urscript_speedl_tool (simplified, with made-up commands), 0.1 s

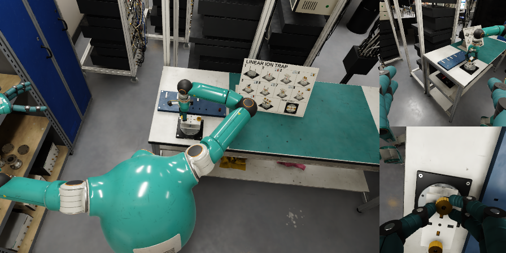R 27 1152 836, 1 100 0, -13 0 99, 16, tips 0 -17 145, 12 17 146, -12 15 146. L -562 822 667, 71 34 61, 66 -2 -75, 126, tips 0 75 145, 12 -74 147, -12 -74 147. Base. Camera 1272, 4 83 56, 100 -5 0

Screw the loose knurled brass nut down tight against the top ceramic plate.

right: speedl(in_tool([0.007, -0.001, -0.004, 0.02, -0.03, 2.06]), a=5)
right: rq_move(253)
right: set_thumb([0.000, -0.010, 0.005])
right: set_index([0.000, 0.011, 0.008])
right: set_middle([0.000, 0.013, 0.002])
left: speedl(in_tool([0.000, 0.000, 0.000, 0.00, 0.00, 0.00]), a=5)
left: rq_move(0)
left: set_thumb([0.000, 0.000, 0.000])
left: set_index([0.000, 0.000, 0.000])
left: set_middle([0.000, 0.000, 0.000])
set_base([0.000, 0.000, 0.00])
